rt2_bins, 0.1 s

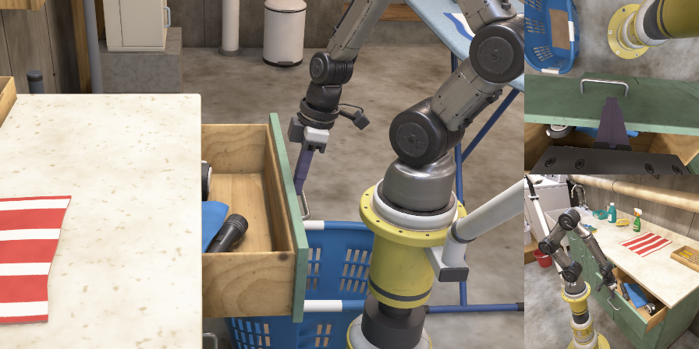R 175 -139 833, 18 0 -98, 0 100 0, 0. Camera 346 891 1473, -9 -86 -51, -100 8 4

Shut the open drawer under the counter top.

0 139 128 120 128 122 128 254
